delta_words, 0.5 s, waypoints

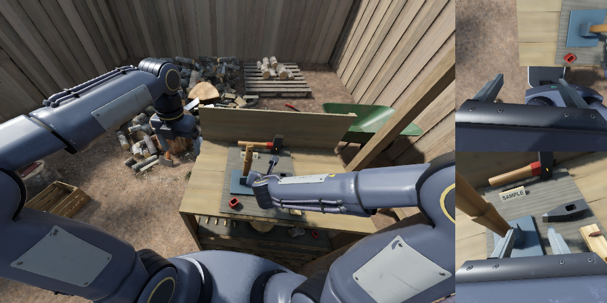R 141 523 373, 15 67 73, 96 9 -28, 58. L -150 348 353, 0 100 -1, 98 0 -19, 98. Base. Camera 664, 0 71 70, 100 0 0

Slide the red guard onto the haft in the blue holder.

R right 53 down 13 away 15 tipnear 10 cw 21 tipleft 11 L right 80 down 113 near 20 cw 19 close 25 B500500500
